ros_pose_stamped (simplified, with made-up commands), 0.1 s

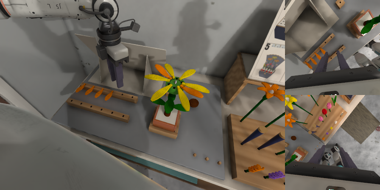R 335 -300 1103, 0 0 -100, -77 -64 0, 63. L 428 308 954, -3 1 -100, -42 -91 0, 36. Base. Head 28 50. Camera 137 37 1330, 56 30 -77, 47 -88 0
right_pose: {position: {x: 0.3349, y: -0.3002, z: 1.1031}, orientation: {x: 0.906, y: -0.424, z: -0.001, w: 0.000}}
right_gripper: {position: 0.0631}
left_pose: {position: {x: 0.4275, y: 0.3082, z: 0.9542}, orientation: {x: -0.976, y: 0.217, z: 0.016, w: 0.002}}
left_gripper: {position: 0.0363}
base: {forward: 0.0000, left: 0.0000, turn_left: 0.000}
head: {pan: 0.495, tilt: 0.878}

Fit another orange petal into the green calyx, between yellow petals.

right_pose: {position: {x: 0.3350, y: -0.3003, z: 1.1029}, orientation: {x: 0.906, y: -0.424, z: -0.001, w: 0.001}}
left_pose: {position: {x: 0.4256, y: 0.3474, z: 0.9072}, orientation: {x: -0.999, y: 0.050, z: 0.007, w: 0.000}}
